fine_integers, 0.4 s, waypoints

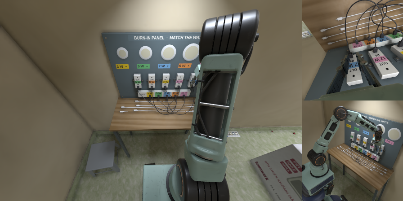R 614 -207 213, 37 1 -93, -3 100 0, 26. Base. Camera 0 133 683, 69 -1 -72, -2 -100 0
61415,-20666,21304,-443,27578,94,2604,0,0,0

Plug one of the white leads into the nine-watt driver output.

54582,-9514,24446,-5287,26956,1124,2604,4,1,1
